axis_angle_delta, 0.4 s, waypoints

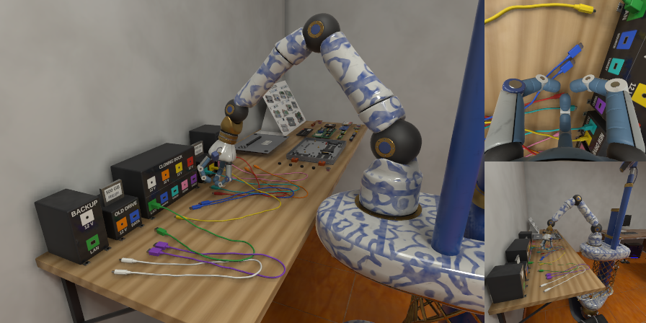R 579 23 70, 28 22 -93, 93 -32 20, 17, tips 0 -17 132, 15 8 132, -14 8 133. Base. Camera 41 841 494, 43 -83 -34, -89 -45 -4

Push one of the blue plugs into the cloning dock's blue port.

position: -0.3 -1.2 -1.9; rotation: 0.02 0.30 0.95 5.0; gripper: 1.7; thumb: 0.0 0.0 0.0; index: 0.0 0.0 0.0; middle: 0.0 0.0 0.0
base: 0.0 0.0 0.0
